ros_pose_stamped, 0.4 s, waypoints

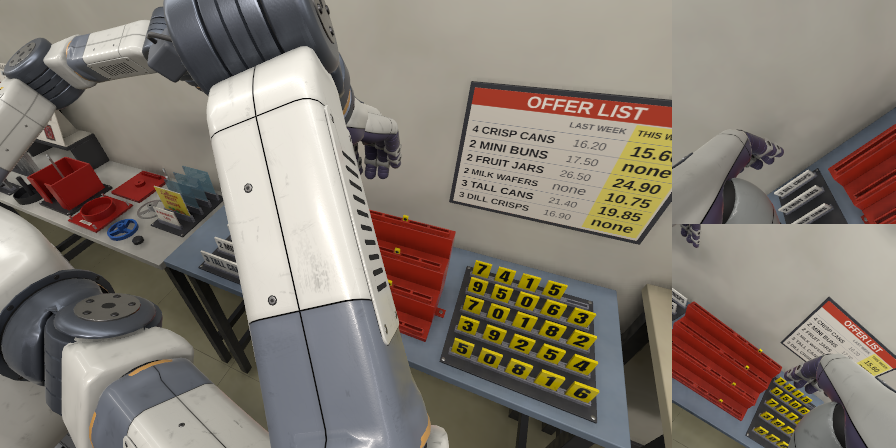R 299 -394 1330, 0 0 -100, 100 0 0, 96, tips 15 -12 123, 21 106 124, 4 106 125, -13 107 122, -28 104 102. L 528 -76 1242, 0 0 -100, -100 0 0, 96, tips 15 12 123, 21 -106 124, 4 -106 125, -13 -107 122, -28 -104 102. Base. Camera 26 -543 1571, 64 37 -67, 44 -89 -8
right_pose: {position: {x: 0.2994, y: -0.3943, z: 1.3301}, orientation: {x: 0.707, y: 0.707, z: 0.000, w: 0.000}}
right_gripper: {position: 0.0960}
right_thumb: {thumb_x: 0.0149, thumb_y: -0.0120, thumb_z: 0.1231}
right_index: {index_x: 0.0211, index_y: 0.1056, index_z: 0.1242}
right_middle: {middle_x: 0.0039, middle_y: 0.1063, middle_z: 0.1253}
right_ring: {ring_x: -0.0126, ring_y: 0.1067, ring_z: 0.1216}
right_little: {little_x: -0.0281, little_y: 0.1044, little_z: 0.1022}
left_pose: {position: {x: 0.5282, y: -0.0765, z: 1.2416}, orientation: {x: 0.708, y: -0.706, z: 0.000, w: 0.001}}
left_gripper: {position: 0.0960}
left_thumb: {thumb_x: 0.0150, thumb_y: 0.0120, thumb_z: 0.1231}
left_index: {index_x: 0.0211, index_y: -0.1056, index_z: 0.1242}
left_middle: {middle_x: 0.0040, middle_y: -0.1062, middle_z: 0.1253}
left_ring: {ring_x: -0.0126, ring_y: -0.1069, ring_z: 0.1215}
left_little: {little_x: -0.0282, little_y: -0.1044, little_z: 0.1022}
base: {forward: 0.0000, left: 0.0000, turn_left: 0.000}

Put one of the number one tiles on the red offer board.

right_pose: {position: {x: 0.2993, y: -0.3944, z: 1.3301}, orientation: {x: 0.707, y: 0.707, z: 0.000, w: 0.000}}
left_pose: {position: {x: 0.5281, y: -0.0765, z: 1.2416}, orientation: {x: 0.708, y: -0.706, z: 0.000, w: 0.000}}
base: {forward: 0.0001, left: -0.1256, turn_left: 0.001}
